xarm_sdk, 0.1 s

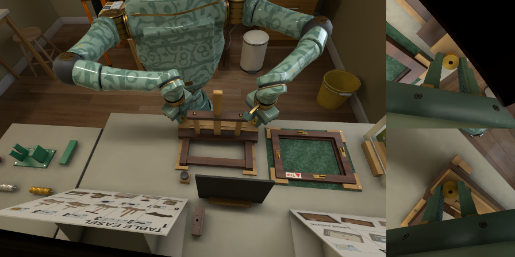R 404 -43 938, -11 8 -99, -62 77 13, 23. L 475 225 940, -14 -2 -99, -92 -36 14, 25. Base. Camera 924 -26 1584, -58 2 -81, 14 99 -8
right.set_servo_cartesian([403.9, -42.8, 937.9, 172.4, -1.9, -140.9])
right.set_gripper_position(180)
left.set_servo_cartesian([474.8, 224.6, 939.7, 172.0, 1.8, -69.0])
left.set_gripper_position(191)
base.move(0.0, 0.0, 0.0)

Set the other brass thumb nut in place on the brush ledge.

right.set_servo_cartesian([403.2, -43.4, 938.4, 173.6, -4.8, -164.0])
right.set_gripper_position(157)
left.set_servo_cartesian([474.1, 224.0, 940.2, 171.8, -1.5, -92.0])
left.set_gripper_position(160)
base.move(-0.1, 0.0, 0.0)
